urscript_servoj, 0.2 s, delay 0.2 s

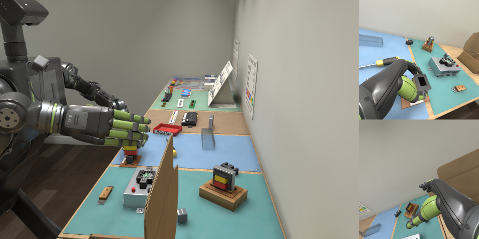R joints 14 54 22 122 -106 63 -112, 476 -307 335, 43 80 -41, 90 -42 11, 96, tips 15 -12 123, 21 106 124, 4 106 125, -13 107 122, -28 104 102. L joints -10 64 -20 134 50 -26 68, 353 134 79, 1 -81 -58, -100 -2 1, 47, tips 15 -15 124, 24 -76 126, 6 -77 125, -10 -43 56, -22 -41 51. Torso joints 443. Base. Camera 666 -892 551, -11 94 -33, 99 11 0
servoj([0.2463, 0.9343, 0.3848, 2.1306, -1.8452, 1.1066, -1.9599]) # right
rq_move(0) # right
set_thumb([0.015, -0.012, 0.123]) # right
set_index([0.021, 0.106, 0.124]) # right
set_middle([0.004, 0.106, 0.125]) # right
set_ring([-0.013, 0.107, 0.122]) # right
set_little([-0.028, 0.104, 0.102]) # right
servoj([-0.1741, 1.1241, -0.3437, 2.3346, 0.8722, -0.4468, 1.1934]) # left
rq_move(131) # left
set_thumb([0.015, -0.015, 0.124]) # left
set_index([0.024, -0.076, 0.126]) # left
set_middle([0.006, -0.077, 0.125]) # left
set_ring([-0.010, -0.043, 0.056]) # left
set_little([-0.022, -0.041, 0.051]) # left
set_torso([0.443])
set_base([0.000, 0.000, 0.0000])

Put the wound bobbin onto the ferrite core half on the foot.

servoj([-0.1801, 1.1119, -0.3621, 2.3153, 0.8631, -0.4285, 1.1749]) # left
rq_move(171) # left
set_thumb([0.017, -0.038, 0.120]) # left
set_index([0.023, -0.065, 0.124]) # left
set_middle([0.006, -0.066, 0.122]) # left
set_ring([-0.011, -0.043, 0.056]) # left
set_little([-0.021, -0.042, 0.052]) # left
